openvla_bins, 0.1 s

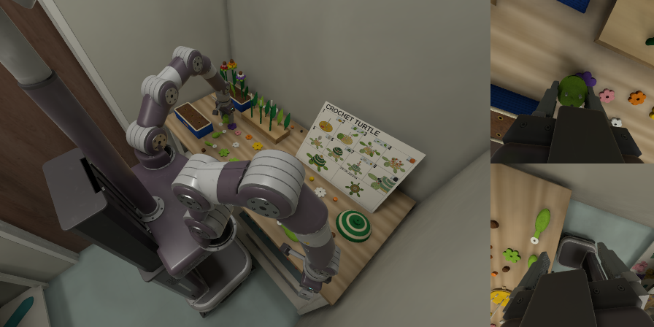R 191 351 673, 5 61 79, -38 74 -55, 94. L -101 -253 1241, 5 51 86, 79 51 -35, 51. Base. Camera 876, -4 -61 -79

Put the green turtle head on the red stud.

128 128 128 128 128 128 255 133 142 117 127 146 159 110 128 128 128
